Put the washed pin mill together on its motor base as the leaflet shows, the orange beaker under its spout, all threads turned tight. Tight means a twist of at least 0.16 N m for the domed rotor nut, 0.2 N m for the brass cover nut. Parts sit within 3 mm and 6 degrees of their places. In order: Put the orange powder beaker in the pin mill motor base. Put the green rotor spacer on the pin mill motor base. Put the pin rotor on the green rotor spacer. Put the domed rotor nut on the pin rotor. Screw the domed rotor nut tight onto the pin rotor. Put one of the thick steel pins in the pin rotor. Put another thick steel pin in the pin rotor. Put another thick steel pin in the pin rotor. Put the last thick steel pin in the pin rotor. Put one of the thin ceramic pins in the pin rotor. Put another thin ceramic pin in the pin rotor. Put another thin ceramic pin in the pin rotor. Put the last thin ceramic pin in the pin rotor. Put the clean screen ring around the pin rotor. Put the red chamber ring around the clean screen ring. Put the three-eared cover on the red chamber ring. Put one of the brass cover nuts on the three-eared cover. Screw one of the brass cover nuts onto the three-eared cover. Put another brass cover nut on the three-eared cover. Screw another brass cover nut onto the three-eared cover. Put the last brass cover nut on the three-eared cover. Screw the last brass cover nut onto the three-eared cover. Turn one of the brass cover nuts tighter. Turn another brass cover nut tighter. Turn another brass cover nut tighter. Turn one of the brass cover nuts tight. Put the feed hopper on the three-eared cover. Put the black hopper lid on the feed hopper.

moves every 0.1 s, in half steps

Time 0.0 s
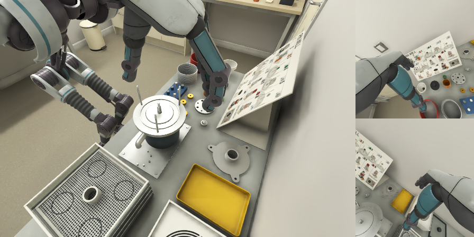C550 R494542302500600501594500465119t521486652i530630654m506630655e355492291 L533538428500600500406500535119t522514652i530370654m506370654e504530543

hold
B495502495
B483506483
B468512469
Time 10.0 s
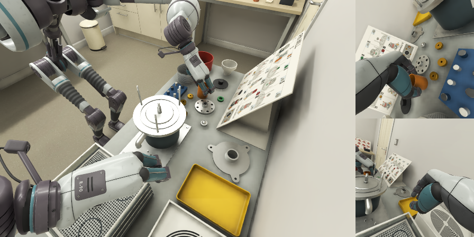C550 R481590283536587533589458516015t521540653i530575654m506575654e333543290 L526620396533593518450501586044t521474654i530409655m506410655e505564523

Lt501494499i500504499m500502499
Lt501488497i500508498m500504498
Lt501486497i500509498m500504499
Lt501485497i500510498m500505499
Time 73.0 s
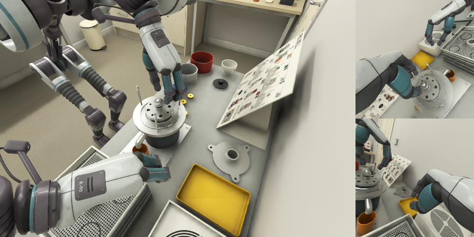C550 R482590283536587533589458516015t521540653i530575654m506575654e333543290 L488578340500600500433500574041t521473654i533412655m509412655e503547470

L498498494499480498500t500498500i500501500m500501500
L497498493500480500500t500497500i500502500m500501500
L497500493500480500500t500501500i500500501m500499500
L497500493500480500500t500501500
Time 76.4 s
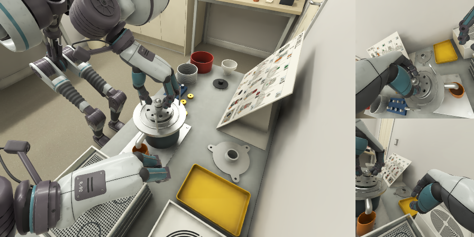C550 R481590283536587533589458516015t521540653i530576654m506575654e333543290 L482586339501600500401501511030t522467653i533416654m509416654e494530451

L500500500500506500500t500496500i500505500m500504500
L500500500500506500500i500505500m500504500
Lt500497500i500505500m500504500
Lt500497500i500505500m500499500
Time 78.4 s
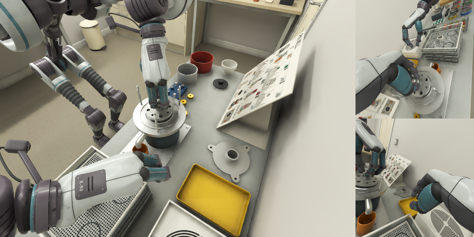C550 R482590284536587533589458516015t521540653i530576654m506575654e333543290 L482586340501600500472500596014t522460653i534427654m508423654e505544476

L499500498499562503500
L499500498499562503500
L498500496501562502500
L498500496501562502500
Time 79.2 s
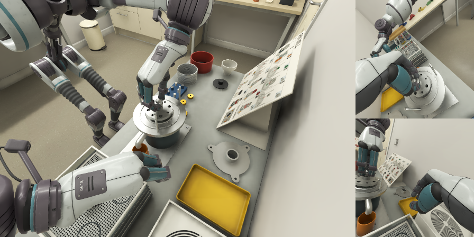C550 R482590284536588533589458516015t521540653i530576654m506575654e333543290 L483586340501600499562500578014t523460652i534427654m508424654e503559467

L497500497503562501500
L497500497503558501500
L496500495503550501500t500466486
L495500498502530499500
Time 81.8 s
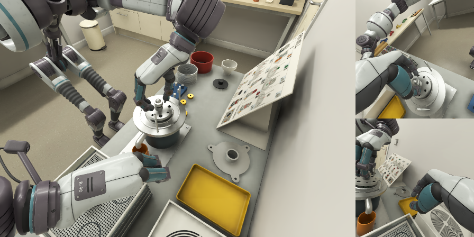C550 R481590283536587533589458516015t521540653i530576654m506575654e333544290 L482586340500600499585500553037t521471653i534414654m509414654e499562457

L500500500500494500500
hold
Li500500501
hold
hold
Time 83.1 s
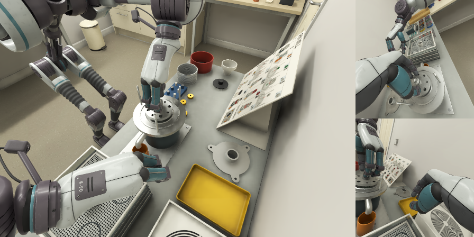C550 R481590283536587533589458516015t521540653i530576654m506575654e333544290 L483586341500600500511500599037t521471653i534414655m509414654e505555475

L497500499498418501500e501492508
L498498496500414500500
L498502496499414498500
L498500496499414498500
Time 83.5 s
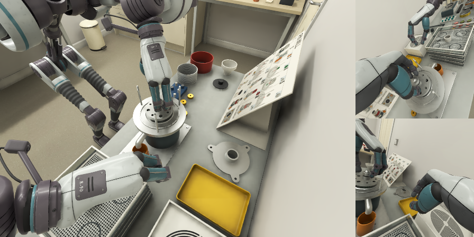C550 R482590283536587533589458516015t521540653i530576654m506575654e333543290 L483586340499600499452500588037t521471653i534414655m509414654e505551474

L498498496499414498500
L498498496501412497500e477460430
L498500496503412497500e471446426
L498498496503414497500
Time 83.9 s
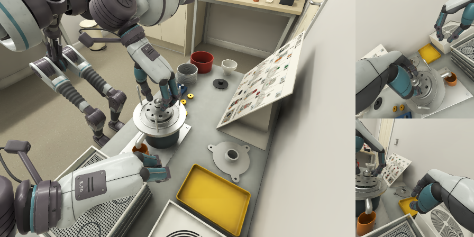C550 R482590283536588533589458516015t521540653i530576654m506575654e333543290 L483586340499600499413500549037t521471653i534414655m509414654e500544462

L498498496502426499500e465456428
L499504498502444499500t500501501i500502500e468442444
L502498499503468497500t500497501i500505500m500503501e478448468
Re499506498 L501500502504490498500t500496500i500506499m500504500
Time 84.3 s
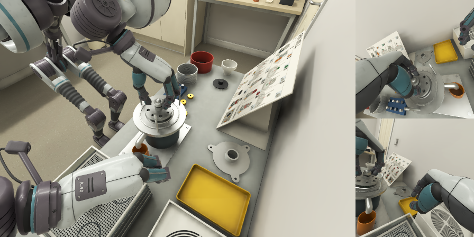C550 R481590283536588533589458516015t521540653i530576654m506575654e333544290 L482587339500600500400501509033t521470654i534417655m509415655e495535451

L500496500502502499500t500494500i500506500m500505500
L501496502500506500500t500495500i500505500m500505500
L499506503500506500500t500496500i500505500m500505500
L502500499500506500500t500495500i499501500m500505500
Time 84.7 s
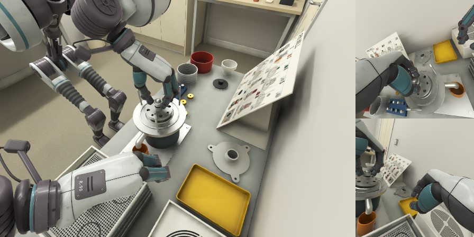C550 R482590284536587533589458516015t521540653i530576654m506575654e333544290 L483586340501600500401501513021t521464653i534423655m509422655e495533452

L499500498500506500500t500495500m500505500
Lt500498499i499502499m500501499
L498500501t502484495i499510497m500507496
Lt503474491i498515495m499512494
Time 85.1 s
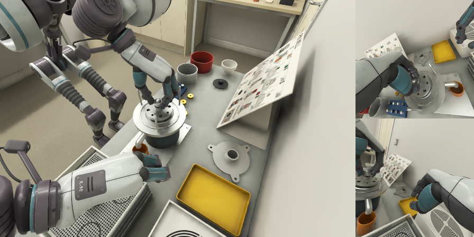C550 R482590283536587533589458516015t521540653i530576654m506575654e333544290 L483586340501600500401501515017t522461653i534424654m509423654e495533452

Lm499513495
Lt502475491i498513496
Lt502475491i498513496m500513495
L500496500t502474490
Lt503473490i497513495m500514494
Li497514495
Lt503472490
Lt503471489m499515493
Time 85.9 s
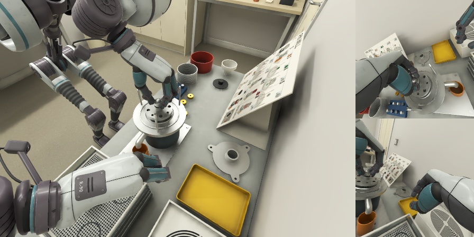C550 R482590283536587533589458516015t521540653i530576654m506575654e333544290 L482586340501600500401501515015t522460653i534426654m509424654e495533452

L500498500500502500500t503470488i497515494
L500498500500514500500
L500498500500528500500t503469488m500516493
L500498500500544500500t503469487i497516494
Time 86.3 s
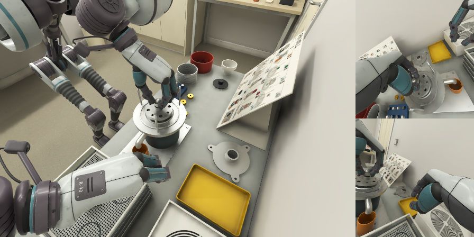C550 R481590283536587533589458516015t521540653i530576654m506575654e333544290 L482586340501600500404501529014t522460653i534426654m508424654e496534455

L500498500501556502500t503467486m500517492
L500498500499562503500t503466486i497517494
L500498500498562501500
L499498498498562501500
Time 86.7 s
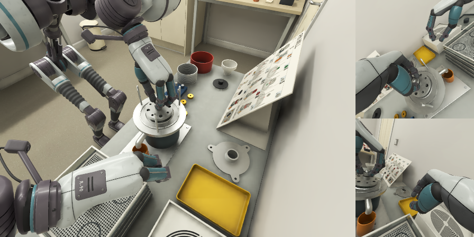C550 R482590284536587533589458516015t521540653i530576654m506575654e333544290 L482586340501600500426501567014t522460653i534427654m508424654e501538465

L499498498499564503500
L499498498499564503500
L499498498498562501500
L499498498498562501500
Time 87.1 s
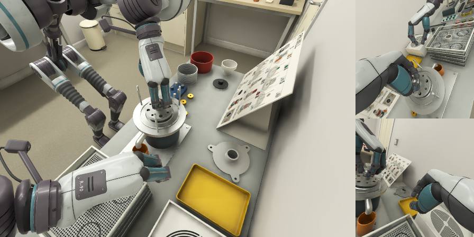C550 R482590284536587533589458516015t521540653i530576654m506575654e333544290 L482586340501600500457500591014t522460653i534427654m508424654e504544474

L499498498499562503500
L499498498499562503500
L498498496501562502500
L498498496501562502500
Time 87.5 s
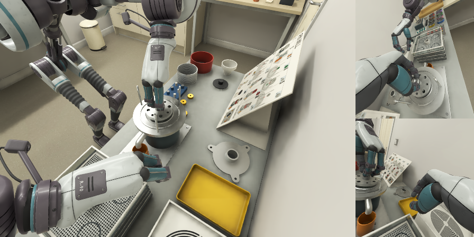C550 R482590284536588533589458516015t521540653i530576654m506575654e333544290 L483586340500600500507500600014t522460653i534427654m508425654e505551476

L499498498501564502500
L499498498499564503500
L499498498499562503500
L497498497500562500500
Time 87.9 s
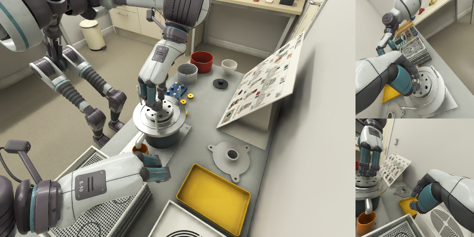C550 R482590283536588533589458516015t521540653i530576654m506575654e333544290 L483586340500600499550501587014t522460653i534427654m508425654e504559471

L497498497502564499500
L497498497503564501500
L497498497501562502500t501466485
L497498497501556502500
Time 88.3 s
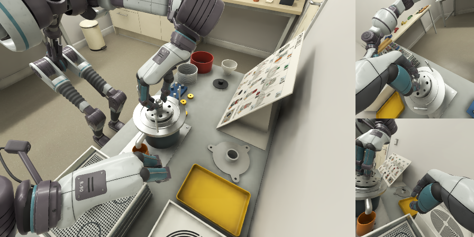C550 R482590283536588533589458516015t521540653i530576654m506575654e333544290 L483586340499600499582501557014t522460653i534427654m508425654e500563460

L495498498502544499500
L495498498502526499500
hold
hold
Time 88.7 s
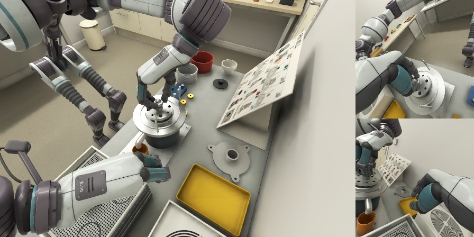C550 R482590283536587533589458516015t521540653i530576654m506575654e333544290 L483586340499600499590501543014t522460652i534427654m508425654e498563454

L500500500500500500500
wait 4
L500500500
hold
hold
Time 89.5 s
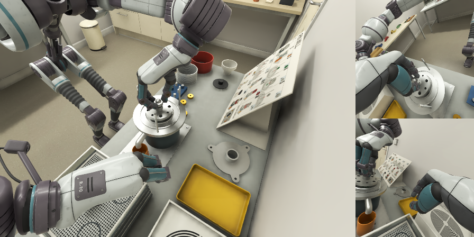C550 R481590283536587533589458516015t521540653i530576654m506575654e333544290 L483586340499600499590501543013t522460652i534427654m508424654e498563454

hold
L497498499500498500500t500479493i498510496m500510495
L494498496502494499500t500496499i500502499m500502499
L494498496502494499500t500501500i500499500m500499500
L495498498500494500500
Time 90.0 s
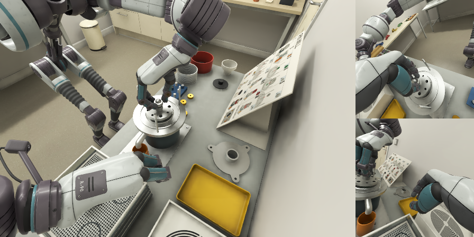C550 R482590284536587533589458516015t521540653i530576654m506575654e333544290 L483586340499600500589501545016t522462653i535427654m508424654e498563454

L497498499500494500500t500499499i500499500m500499500
L498500501500494500500t500498499i500498500m500499500
L497500499500494500500t500501499i500495500m500496500
L497498499500492500500t500505500i499490500m500492500
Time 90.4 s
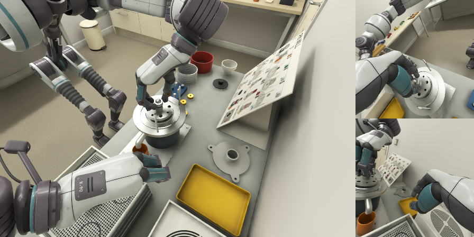C550 R482590283536587533589458516015t521540653i530576654m506575654e333544290 L483586340499600500587501550022t521465653i535424654m508422654e498563455

L500498500500492500500t500507500i499490500m501492500
L501500502500494500500t501506500
L501502502498494501500t500502500
L500500500498494501500
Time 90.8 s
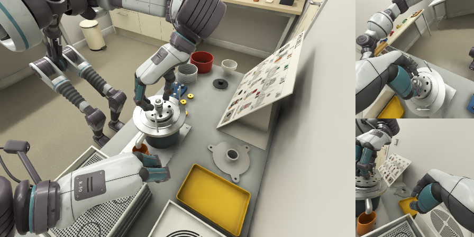C550 R481590283536587533589458516015t521540653i530576654m506575654e333544290 L482586340499600500585501553037t522472653i534414654m509414654e499563457

L502500499500496500500
hold
hold
hold
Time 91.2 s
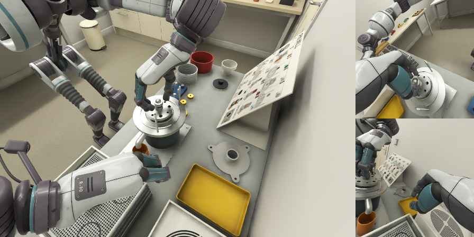C550 R481590283536587533589458516015t521540653i530576654m506575654e333544290 L482586340499600500583501555037t521471653i534414654m509414654e499563457

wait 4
L500502500
hold
hold
hold
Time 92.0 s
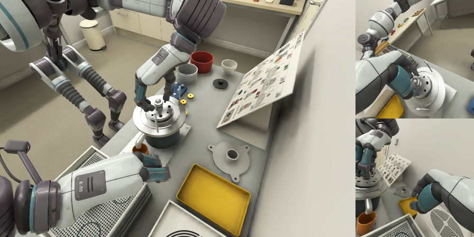C550 R482590283536587533589458516015t521540653i530576654m506575654e333544290 L482586340499600500583501555037t521471653i534414654m509414654e499564457

L502498504500488500500
L505498507499472498500
L504498505499446498500e521490559
L502498504500426500500
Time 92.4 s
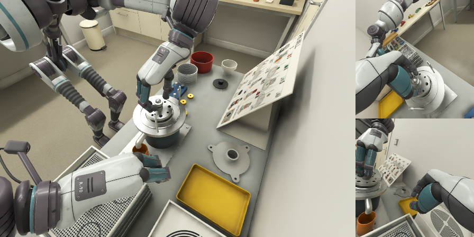C550 R482590283536587533589458516015t521540653i530576654m506575654e333544290 L483586341500600500565500576037t521471653i534414654m509414654e502563463

L496498502498418501500
L496500500498416501500e517470560
L497498499498418501500
L497498499498418501500e506484524
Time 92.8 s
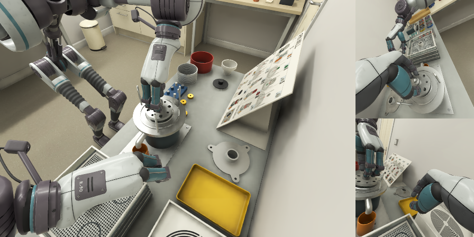C550 R481590283536587533589458516015t521540653i530576654m506575654e333544290 L483586341500600500510500599037t521471653i534414654m509414654e505556475

L497500499497416499500e501498502
L497502497497414499500
L498498496499414498500
L498498494499412498500
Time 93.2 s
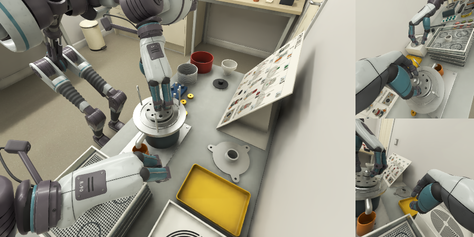C550 R482590283536587533589458516015t521540653i530576654m506575654e333544290 L483586341499600499450500587037t521471653i534414654m509414654e505554473

L498498496501412497500e483462444
L498500496502414499500e477446436
L500498496502412499500
L498502496502414499500e466456419
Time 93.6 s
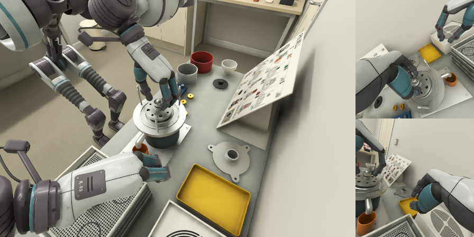C550 R481590284536587533589458516015t521540653i530576654m506575654e333544290 L482586340499600498409499541037t521471653i534414654m509414654e500546461

L498500496503428497500e466438430
L501498497503446497500e467424447
L500500500504470498500t500496500i500503500m500504500e479450470
Re500492500 Li500504500
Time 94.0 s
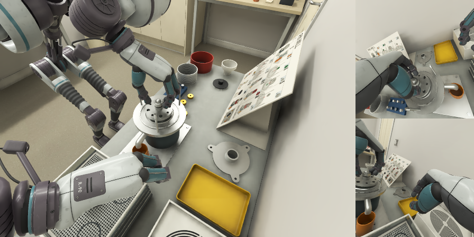C550 R482589283536587533589457516015t521540653i530576654m506575654e333544290 L482585339500600499400500509035t521470653i534414654m509415654e495534451

L499504503502504499500m500504500
L502496499499508498500t500497500i500504500m500504500
L501506502500506500500i500504500m500504500
L500500500500506500500t500498500i500504500m500504500
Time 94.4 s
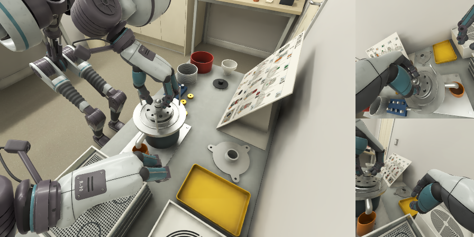C550 R482590283536587533589458516015t521540653i530576654m506575654e333544290 L483586340501600499401501513025t522466653i534420654m509421654e495533452

Lt500497500i500504500m500504500
Li500504500m500499500
Lt500497501i500499500m500499500
Lt500497501
Lt500496500
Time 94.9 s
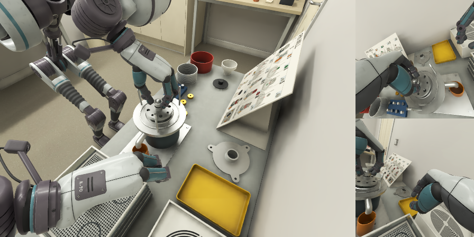C550 R482590283536587533589458516015t521540653i530576654m506575654e333544290 L482586340501600500401501514022t522463653i534421655m509421655e495533452

hold
L500500500500504500500t501488497i499507499m500506498
L502500499500516500500t502474491i498514496m499513495
L502500499500530500500t504463484i497519493m499519491
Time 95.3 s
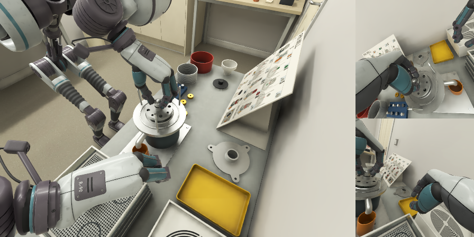C550 R481590283536587533589458516015t521540653i530576654m506575654e333544290 L482586340501600500402501519017t522460653i534423654m509421654e495533453

L502500499500546500500m499518492
L502498499498558501500i497516494m499518492
L502498499498562501500
L502498499498562501500
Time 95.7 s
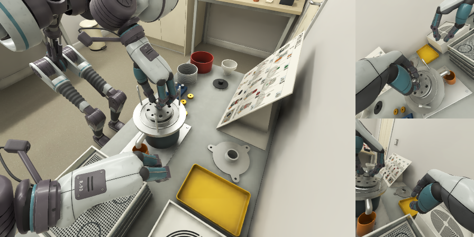C550 R482590284536587533589458516015t521540653i530576654m506575654e333544290 L482586340501600500419501559014t523458653i534425654m507423654e500537463

L504498498498562501500
L503498497498564501500
L501498497498564501500
L501498497500562500500
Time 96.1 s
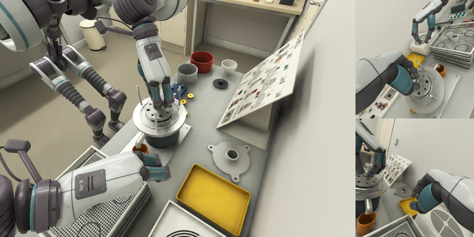C550 R482590284536587533589458516015t521540653i530576654m506575654e333544290 L482586340501600500453500588013t524458653i534425654m507424654e504543473

L501498497500562500500t501465485m501516493
L501498497499562503500
L500498496499564503500
L498498496498564501500
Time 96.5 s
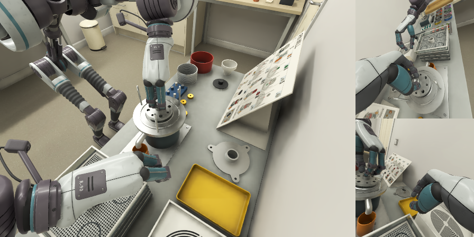C550 R482590284536588533589458516015t521540653i530576654m506575654e333544290 L483586341501600500491500600014t524458653i534425654m508424654e505549477

L498498496498564501500t499465485
L497498497501564502500
L495498498501564502500
L495498498498558501500t496465485
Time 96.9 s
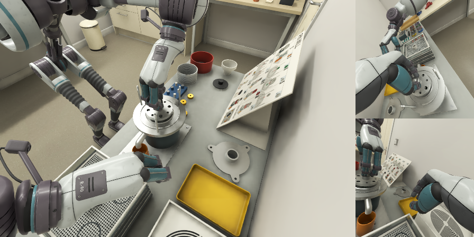C550 R482590283536588533589458516015t521540653i530576654m506575654e333544290 L483586340500600500540500592013t526458653i534424654m507426654e505557473

L495498498498542501500
L493498499501530502500
L498498501500494500500
Lt492466485i497519494m501512494
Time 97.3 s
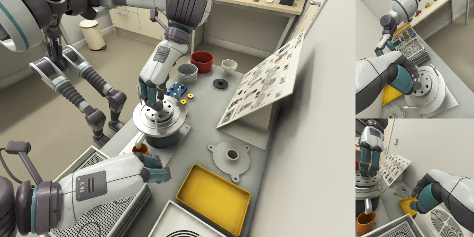C550 R482590283536588533589458516015t521540653i530576654m506575654e333544290 L484586340500600499549501587013t528458653i534423654m507427653e504560470

L496498502
hold
hold
L500500500500500500500t492466485i497519493
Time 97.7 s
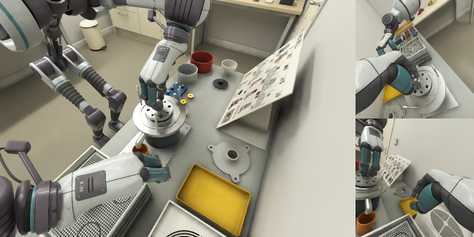C550 R482590283536587533589458516015t521540653i530576654m506575654e333544290 L484586340500600499546501589013t527458653i534423655m508426654e504559471

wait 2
Lt491466485
Lt497473490i497515495m500511495
L497500499t497489496i499506498m500504498
L497500499500500500500t501500500i500499500m500499500
L497500499500496500500
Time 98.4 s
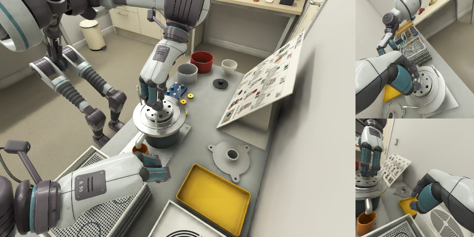C550 R482590283536587533589458516015t521540653i530576654m506575654e333544290 L484586340500600499545501590016t526459653i535422655m508425654e504559472

L496500502500496500500t500500499i500499500m500499500
L496500502500494500500i500499500m500499500
L498500501500494500500t499501500i500498500m500497500
L498500501500494500500t498507500i499494500m501493500
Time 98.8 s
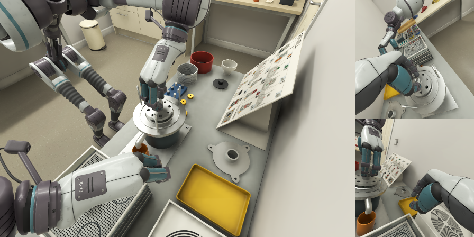C550 R482590283536587533589458516015t521540653i530576654m506575654e333544290 L483586340500600499541501591019t526461653i535420655m508423654e504559473

L497498499500494500500t496511500i499492500m501489500
L500498500500494500500t497508500i499495500m501490500
L502500499500494500500t498504500i500499500m501497500
L502502499500492500500t499500500
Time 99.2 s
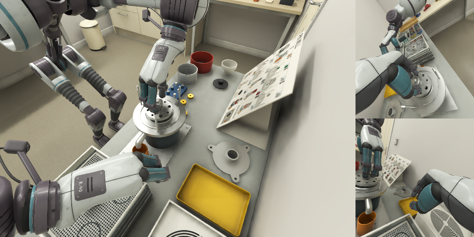C550 R481590283536587533589458516015t521540653i530576654m506575654e333544290 L483586340500600499537501593038t523470653i534413655m509412654e504559473

L500500500500492500500
Lt499500500
hold
hold
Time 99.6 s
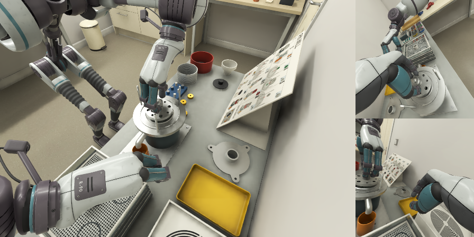C550 R481590283536587533589458516015t521540653i530576654m506575654e333544290 L483586340500600499533501594036t522470653i534414655m509413654e505558474

L500486500
L501472502
L502462514500494500500
L504462531500488500500e507474532
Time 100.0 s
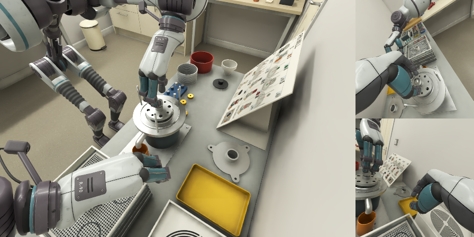C550 R481590283536587533589458516015t521540653i530576654m506575654e333544290 L483580342500600499531501595036t522470653i534414655m509413654e505556474

L506470545498486501500e510478554
L505482548498486501500
L505492533498490501500
hold
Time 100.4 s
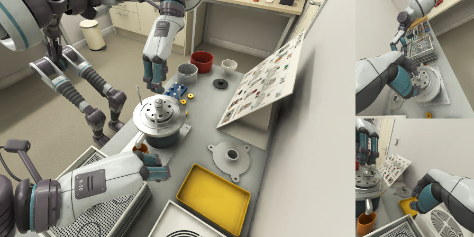C550 R482590284536587533589458516015t521540653i530576654m506575654e333544290 L485576350500600497523503597036t522470653i534414655m509413654e507553484

hold
hold
hold
hold
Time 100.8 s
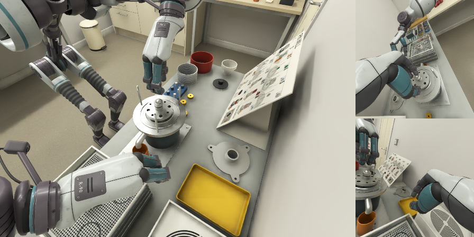C550 R481590283536587533589458516015t521540653i530576654m506575654e333544290 L484577350500600497523503597036t522470653i534414655m509413654e507553484

L501500502
hold
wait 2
Lt500501501i500498501m500501500
Lt500510502i498487502m499510495
